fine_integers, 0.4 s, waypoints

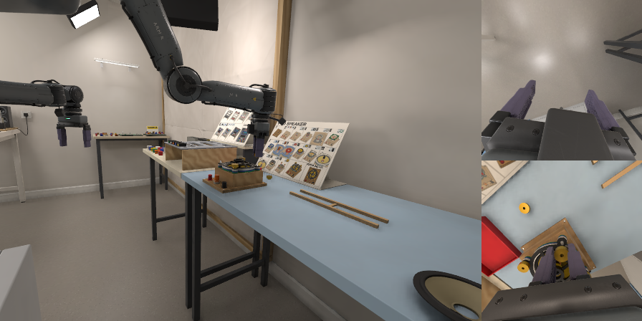R 354 -608 930, 0 1 -100, -98 -21 0, 25. L 428 179 927, 0 0 -100, 0 -100 0, 94. Camera -510 -545 1055, 98 0 -18, 1 -100 4
35384,-60785,93014,-24371,19667,90,2462,42783,17938,92652,31413,0,0,9400

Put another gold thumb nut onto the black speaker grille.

35185,-60786,92214,-24365,19665,102,0,42818,18000,92729,31415,-12,0,9400
